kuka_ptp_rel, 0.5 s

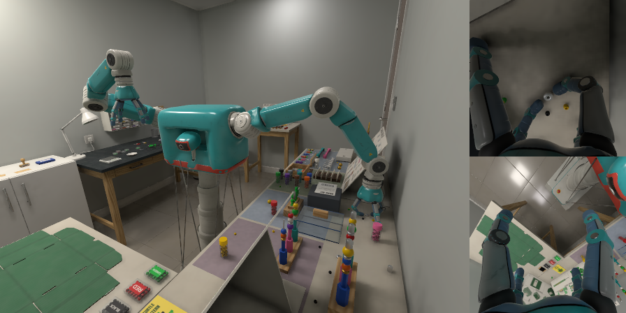R joints 108 36 -50 96 115 -114 2, 349 -60 398, 0 0 -100, 0 100 0, 126, tips 0 -73 123, 72 0 123, 0 72 123, -72 0 123. L joints 32 113 -132 80 19 34 3, -42 755 -1, 1 0 -100, -45 90 0, 24, tips 0 19 111, 96 0 108, 0 -19 111, -93 0 112. Torso joints 423. Base. Camera 858 740 496, -80 -52 -29, -53 84 -5

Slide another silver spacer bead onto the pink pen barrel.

L: PTP_REL {A1 -0.02, A2 0.28, A3 0.24, A4 0.28, A5 -0.43, A6 -0.13, A7 0.26}
L: GRIP(15.5)
L: SET_thumb({thumb_x 0.0, thumb_y -4.7, thumb_z 1.0})
L: SET_middle({middle_x 0.0, middle_y 5.0, middle_z 0.3})
